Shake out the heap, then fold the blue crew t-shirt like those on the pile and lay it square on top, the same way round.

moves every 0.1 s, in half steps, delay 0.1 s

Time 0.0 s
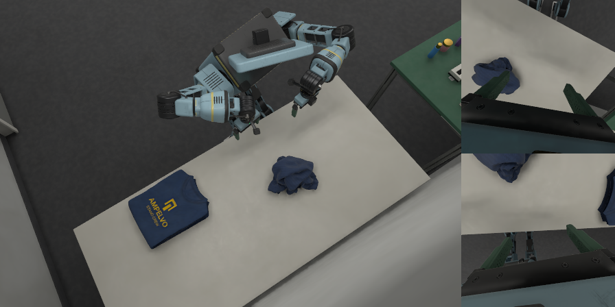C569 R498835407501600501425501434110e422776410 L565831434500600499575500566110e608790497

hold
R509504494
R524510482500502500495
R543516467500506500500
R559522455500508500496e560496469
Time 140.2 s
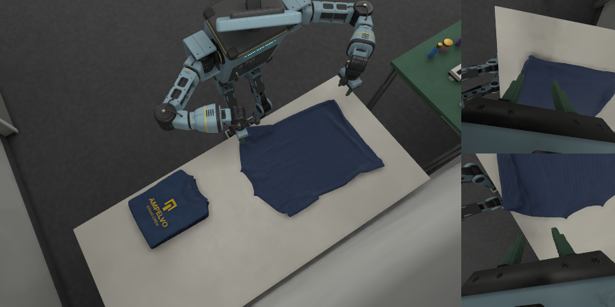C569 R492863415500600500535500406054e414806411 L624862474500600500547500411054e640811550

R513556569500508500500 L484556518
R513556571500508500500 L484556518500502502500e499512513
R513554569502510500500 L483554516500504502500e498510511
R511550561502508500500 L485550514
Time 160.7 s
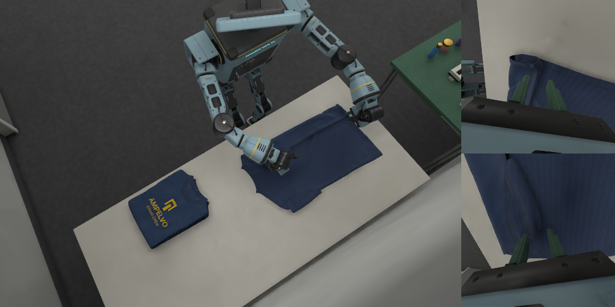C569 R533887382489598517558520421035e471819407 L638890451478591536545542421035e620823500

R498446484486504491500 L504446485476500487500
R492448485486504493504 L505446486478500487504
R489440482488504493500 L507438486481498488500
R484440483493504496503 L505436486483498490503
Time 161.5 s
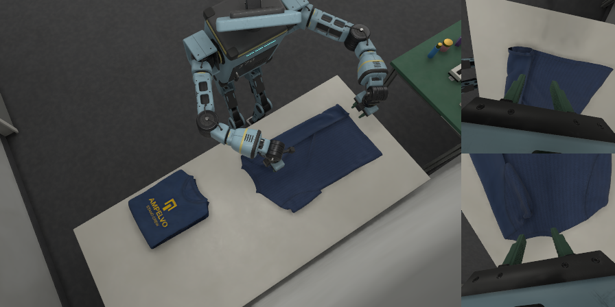C569 R527862374499600502554503416051e456806404 L640863445494599509551511415051e632810516

R467442475498504499500 L503436489488500493500
R472448478498502499504 L504444491488498495500
R475460483498502499500 L502456493493498496500
R482472486498502499500 L502466493495500495500
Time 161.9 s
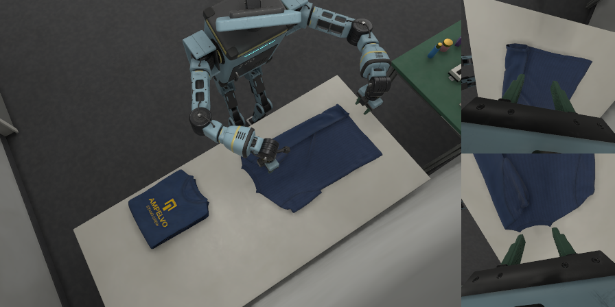C569 R521850370500600500552500415055e450800404 L641850443499600501552502415054e633804518

R487484491 L501482496
R495494497
hold
hold
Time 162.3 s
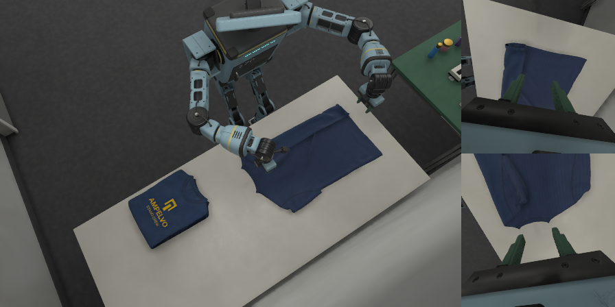C569 R519848368500600500552500415055e449799404 L641848442500600500552500414054e633803518

B502500500
B511502500
B525504500
B540506501
L508508492500500502500 B550507501
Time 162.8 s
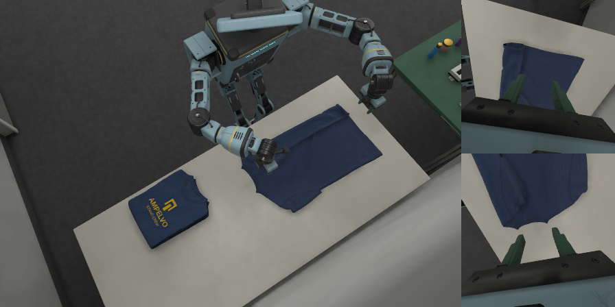C569 R523847364500600499552499415055e456799396 L645847438501600500552499414054e640803511

B554508501
B553508501
B547507500
B535505500
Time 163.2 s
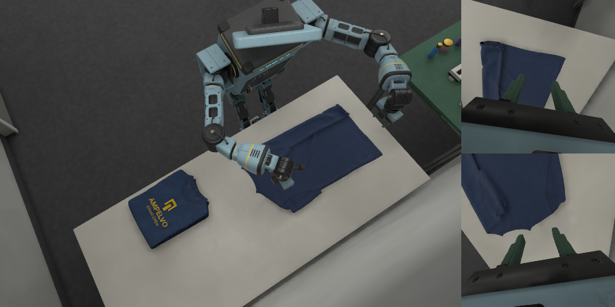C569 R539848345500600500552500415055e471799378 L661848419500600500552500415054e655803494

B521503500
hold
L494494508
hold
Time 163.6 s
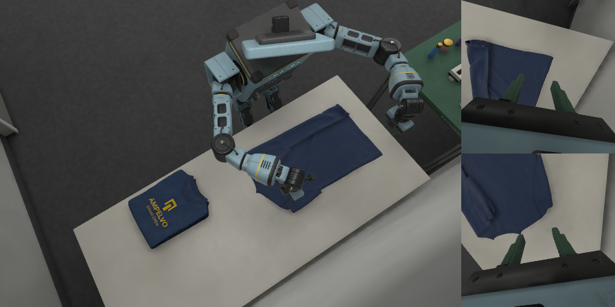C569 R544849338500600500552500415055e474799374 L666848412500600500552500415054e658804489

hold
hold
hold
hold
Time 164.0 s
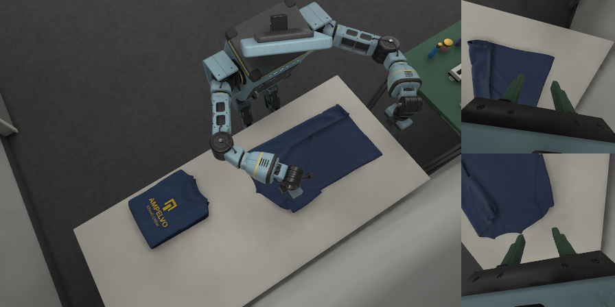C569 R544848339500600500552500415055e474799374 L666848413500600500552500415054e658804490

hold
hold
hold
R500506500e501514498 L500506500
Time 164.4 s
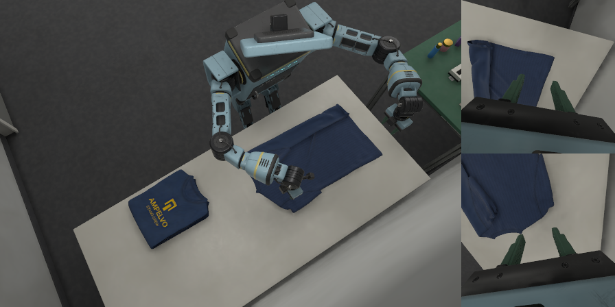C569 R544848339500600500552500415055e474799374 L665848413500600500552500415054e658804490

R500524500502500501500e504556493 L500524500502500501500e505532497
R498546499e505598486 L500546500e511564493
R498556499e505616486 L500556500e513578495
R500544498e506602490 L500544500e512570499
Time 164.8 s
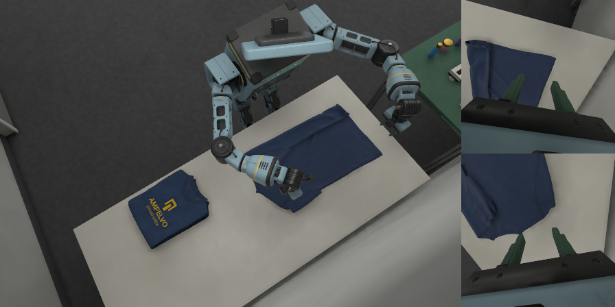C569 R544856339499600502552502415055e475818372 L665856413499600501552502415054e660815489

R498538500498500500500e511590493 L500538500e510564498
R498530500498500500500e513584495 L500530500e507560496
R500514498498500499500e514566497 L500512500498500499500e505548497
R500500498e512536499 L502498500e501524498
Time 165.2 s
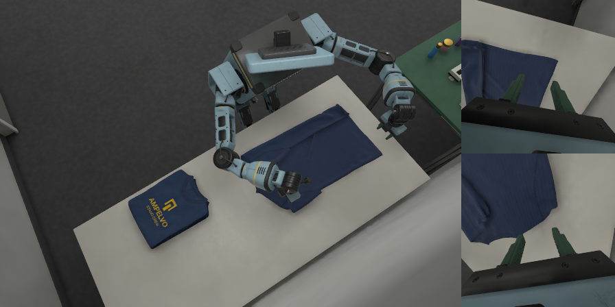C569 R544864339500600501552501415055e477835371 L665864413499600501552501415054e662828488

R500496500498500500500 L500496500
hold
hold
hold
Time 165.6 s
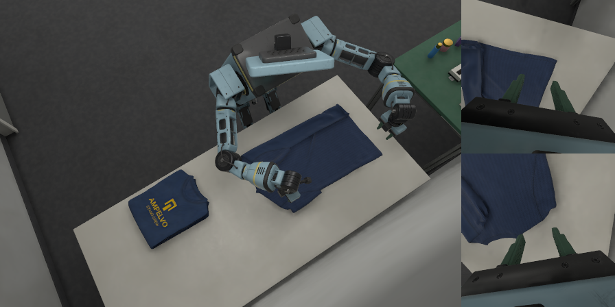C569 R544863339500600500552500415055e478837371 L665863413500600500552500415054e662829488

R509512496e504496499 L504512493e500496498
R518524491500500500497e508488498 L509524487e499492494
R528536487500498500500e516484498 L514538480e497500486
R535546481502498500496e525492500 L516546473500502500497
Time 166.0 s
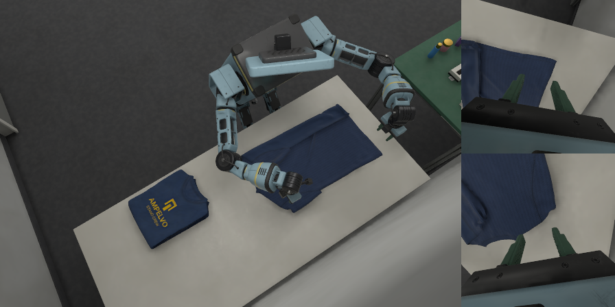C569 R547866338500600500553500415052e480835370 L667866411500600500552500415054e661828486

R538552480502498500500 L518552473
R538552480500496500500 L520552471
R537550481 L520552472
R537550481 L518550473500502500500
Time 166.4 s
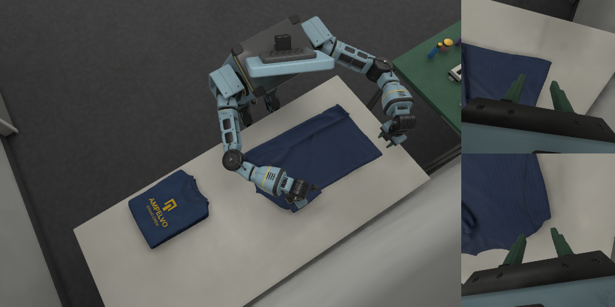C569 R555877334499600501555501416051e489836371 L671877405499600500551501414051e658832480

R535546483500498498500 L519544475
R529538485500498500497 L515538478500502498497
R522530489498498500500 L511530485
R515520492 L508520490
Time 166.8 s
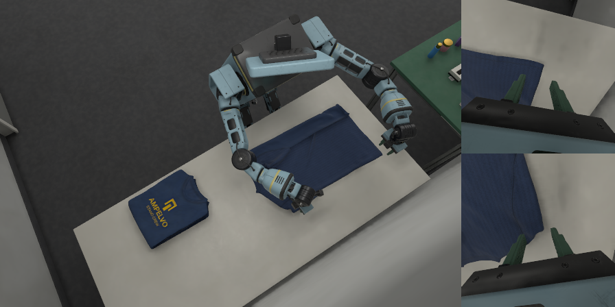C569 R562887330499600501556501417048e498838374 L674887400500600501550501413048e654834474

R505510497 L505510495
hold
hold
hold
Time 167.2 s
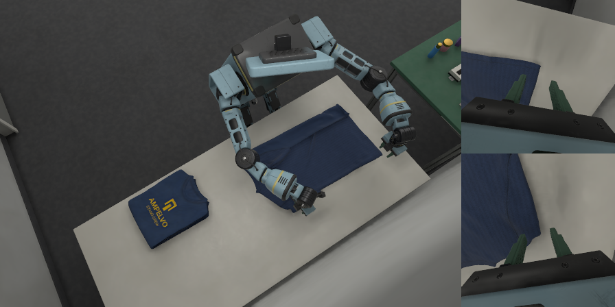C569 R563888329500600500556500417048e499838374 L675889399500600500550500413048e653835473

hold
R500512498 L500510500
R499524496502502500500 L501522498
R497538497 L501536498
R495544495500502500500 L502544500
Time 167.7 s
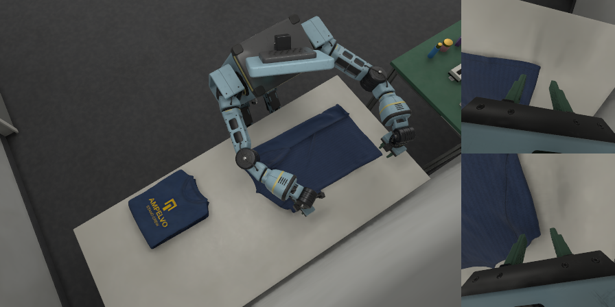C569 R563892329500600501555501417048e500840375 L676892399500600500550500413048e652837472

R494544493498504500500 L500544500498498500500
R494538493 L500538498
R497530497500502500500 L500530500
R498520499 L502520500
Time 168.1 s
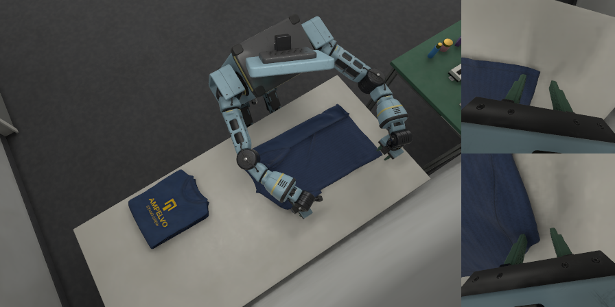C569 R562901328500600500554500416048e501844376 L676901399500600500551500414048e651840472

R500510498 L502508500
R500504500
hold
hold
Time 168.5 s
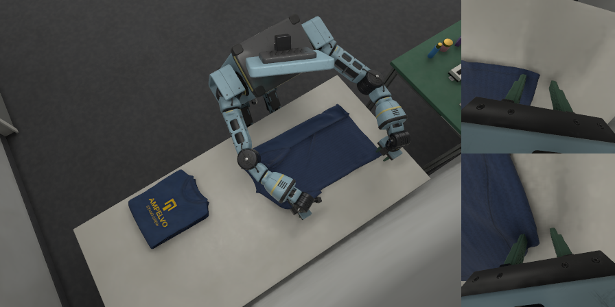C569 R562903328500600500554500416048e501844376 L676902399500600500551500414048e651841472

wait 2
R500502500 L500502500
R500504500 L500506500
R500506500 L500508500
R500506500 L500506500
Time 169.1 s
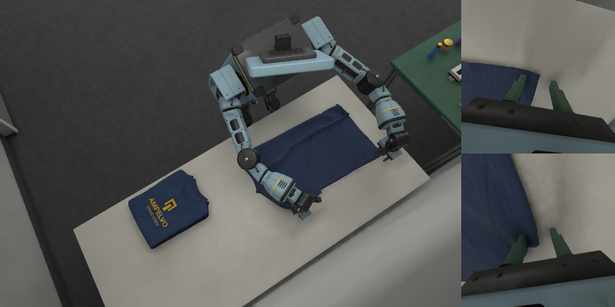C569 R562904328500600500553500416048e501845376 L676903399500600500551500414048e651841472

R500508500 L500506500
R500508500 L500508500
R500508500 L500508500
R500500500 L500498500
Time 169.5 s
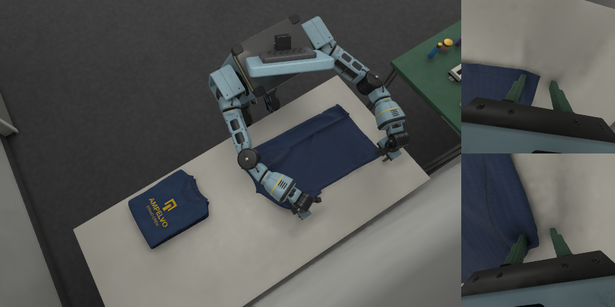C569 R562904328500600500554500416047e501845376 L676904399500600500551500414048e650842471

hold
hold
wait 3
R500502498 L500502500
R500504498 L500504500
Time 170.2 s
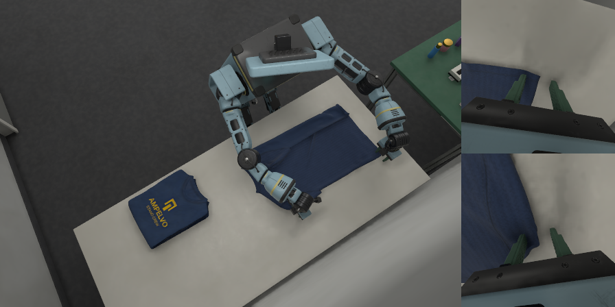C569 R562904328500600500554501416048e501845376 L676904399500600500551500414048e651842472

R500504500 L500506500
L500506500
R500506498
L500506500
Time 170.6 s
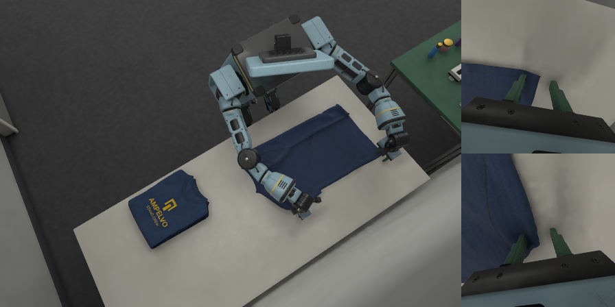C569 R562904328500600501553501416047e501845376 L676904399500600500551500414048e650842471

hold
hold
R498506500500500500491 L500508500500500500491
R497506503 L499506504
R495506505498500500487 L496506507500500500486
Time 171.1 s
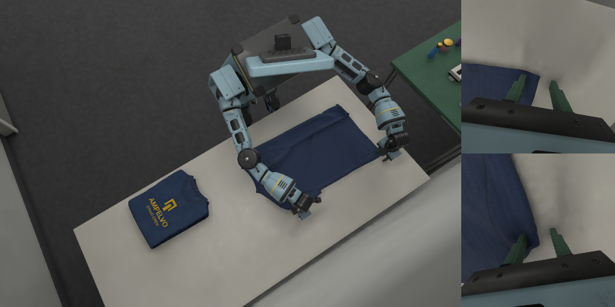C569 R561904328500600501554501416039e501845376 L676904399500600500551500414039e651842472

R496506507 L496506507
R496506507500500500491 L496506507500500500491
R496506507 L496506507
R496506507500500500490 L496506507500500500490
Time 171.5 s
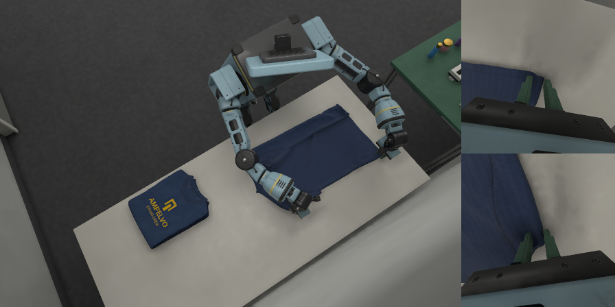C569 R560904329500600500554500416021e498846376 L675904401500600500551500414021e652842474

R494506510 L496506509
R494506508500502500494 L496508509500500500494
R494506508500500500494 L494506508500500500494
R496506507 L496508507
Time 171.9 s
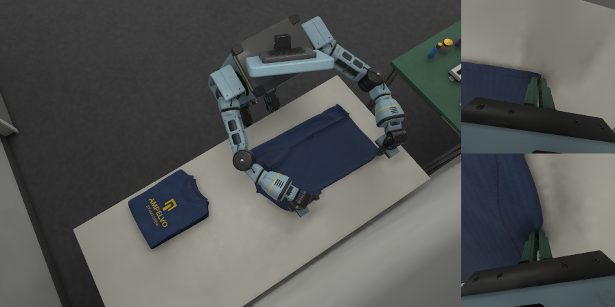C569 R559904331500600500553500415004e495848375 L674904402500600500551500414004e654843477

hold
R499508502
hold
hold
R497498503 L499500504
